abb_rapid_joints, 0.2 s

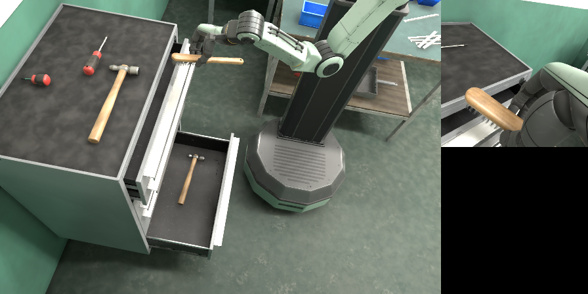R joints 65 17 109 -37 -97 76, 219 -566 1019, 17 -34 -92, -85 -53 4, 24, tips 20 32 149, 26 76 150, 5 74 150, -17 72 145. Torso joints 713. Camera 1044 -406 1816, -53 -2 -85, -17 98 8
MoveAbsJ [64.5,16.7,109.5,-36.5,-97.0,76.3], vmax, fine, tool0;
g_MoveTo 23.8;
Set_thumb [19.7,32.3,148.5];
Set_index [26.5,76.2,149.5];
Set_middle [5.5,74.3,149.6];
Set_ring [-16.5,72.5,145.2];
Set_torso [712.9];

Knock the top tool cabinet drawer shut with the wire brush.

MoveAbsJ [58.8,13.8,110.8,-42.7,-101.7,87.3], vmax, fine, tool0;
g_MoveTo 8.8;
Set_thumb [19.7,57.3,140.6];
Set_index [26.7,61.7,145.1];
Set_middle [5.8,67.5,147.1];
Set_ring [-16.2,68.4,143.9];
